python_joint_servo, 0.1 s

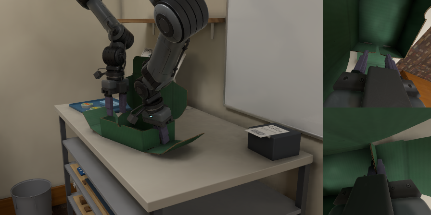R joints 23 35 -85 90 -11 -52 87, 327 -127 22, 32 5 -94, 15 -99 0, 7. L joints 59 22 -118 97 -53 -32 79, 277 99 82, -1 0 -100, -99 -14 1, 50. Torso joints 706. Base. Camera -342 -995 422, 59 77 -25, 79 -61 -1
right.servo_j([0.393, 0.610, -1.488, 1.570, -0.187, -0.905, 1.515])
right.gripper.move(0.007)
left.servo_j([1.024, 0.382, -2.060, 1.688, -0.917, -0.563, 1.378])
left.gripper.move(0.050)
torso.move(0.706)
base.move(0.000, 0.000, 0.000)

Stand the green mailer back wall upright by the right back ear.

right.servo_j([0.392, 0.611, -1.490, 1.572, -0.183, -0.906, 1.514])
right.gripper.move(0.026)
left.servo_j([1.009, 0.373, -2.073, 1.666, -0.900, -0.584, 1.372])
left.gripper.move(0.051)
